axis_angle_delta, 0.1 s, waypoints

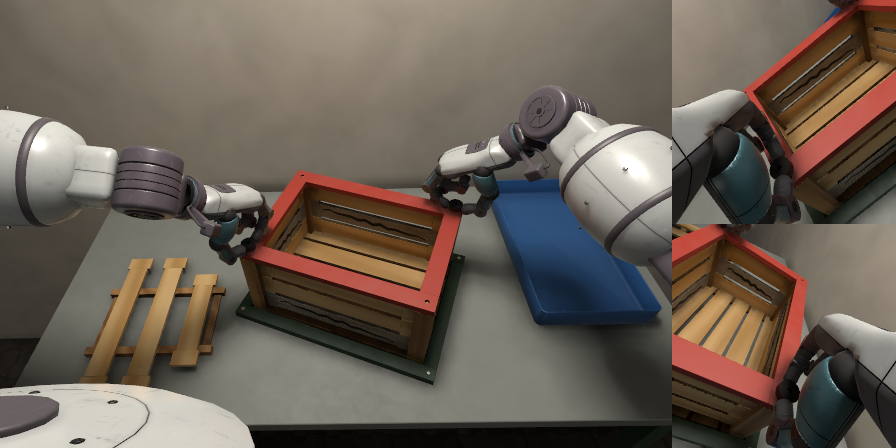R 840 -155 184, 0 0 -100, 14 99 0, 11, tips 26 36 133, 26 78 135, 9 55 79. L 614 181 188, -1 0 -100, -98 18 1, 10, tips 24 -36 133, 27 -78 135, 9 -55 79. Base. Camera 191 -175 764, 65 27 -71, 36 -93 -3

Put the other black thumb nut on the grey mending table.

right position: 0.0 0.2 0.0; rotation: 0.00 0.01 1.00 34.3; gripper: 0.0; thumb: -0.1 0.4 -0.2; index: 0.1 -0.8 -0.3; middle: 0.0 -0.1 0.1
left position: -0.2 0.1 -0.1; rotation: 0.01 0.00 1.00 35.2; gripper: 0.0; thumb: 0.1 -0.4 -0.2; index: 0.1 0.6 -0.3; middle: 0.0 0.0 0.0
base: 0.1 0.0 0.0
